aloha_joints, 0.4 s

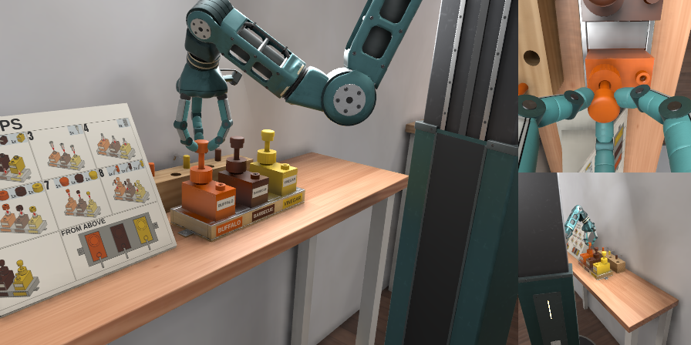R joints 32 13 111 -38 -104 -128, 359 -253 169, -1 0 -100, 18 98 0, 23, tips 0 -20 151, 17 10 151, -17 10 151. Torso joints 813. Base. Camera 705 587 397, -47 -83 -30, -88 48 4
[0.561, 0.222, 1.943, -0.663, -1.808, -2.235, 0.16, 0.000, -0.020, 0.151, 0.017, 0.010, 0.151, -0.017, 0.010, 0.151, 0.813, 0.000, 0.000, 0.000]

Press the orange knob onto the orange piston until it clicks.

[0.561, 0.216, 1.934, -0.660, -1.796, -2.225, 0.06, 0.000, 0.004, 0.138, -0.013, -0.007, 0.130, 0.012, -0.007, 0.131, 0.813, 0.000, 0.000, 0.000]
